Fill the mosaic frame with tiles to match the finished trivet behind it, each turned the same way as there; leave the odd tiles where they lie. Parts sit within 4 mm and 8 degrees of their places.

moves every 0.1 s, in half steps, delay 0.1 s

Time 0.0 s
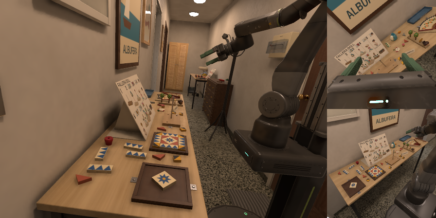C517 R560499511420551531552532580110e638430413

hold
R493500507502502502500
R484500523505506505460
R467500543508510511500
R454500561513516514500
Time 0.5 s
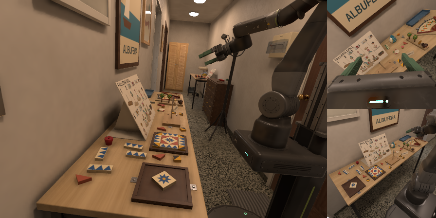C517 R558499515420548535553531579110e637430415

R445502575515522516500
R438504585517524513500
R435508589514528510500
R435512589514530508500
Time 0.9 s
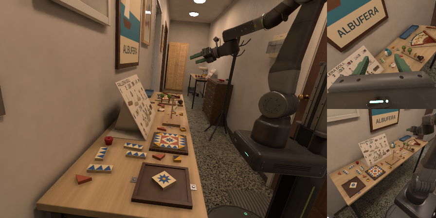C517 R546500532423536552562528573070e630428428

R436516585511530504500
R438522585508530499500
R437528581506530497500
R439534580503530495500
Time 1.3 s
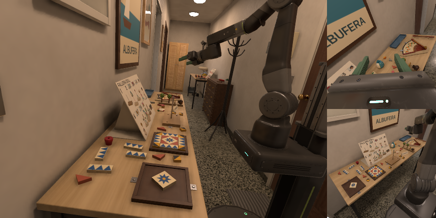C517 R532505551436531570577524559070e617431446

R443540578501530492500
R446548573498528488500
R449556568494526489500
R451562564492524489500
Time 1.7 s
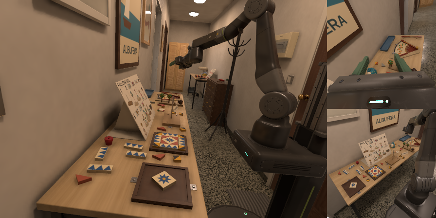C517 R520515568455536582589519541070e602438462

R454570561492522487500
R459578556490520488500
R464586547488518490500
R469590540488514490500
